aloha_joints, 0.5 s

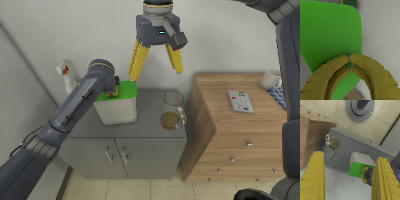R joints 113 34 -82 120 -105 121 -136, 428 -124 1250, 0 0 -100, -5 100 0, 110. L joints 52 11 -47 108 67 -130 4, 673 26 1034, 64 -7 -76, 76 -8 65, 0. Camera 97 -20 1487, 68 -18 -71, -25 -97 0
[0.905, 0.196, -0.825, 1.877, 1.164, -2.268, 0.073, 0.00, 1.966, 0.601, -1.435, 2.094, -1.827, 2.110, -2.367, 1.00]

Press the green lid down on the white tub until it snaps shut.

[0.916, 0.184, -0.802, 1.916, 1.236, -2.370, 0.137, 0.36, 1.966, 0.600, -1.435, 2.094, -1.827, 2.110, -2.367, 1.00]
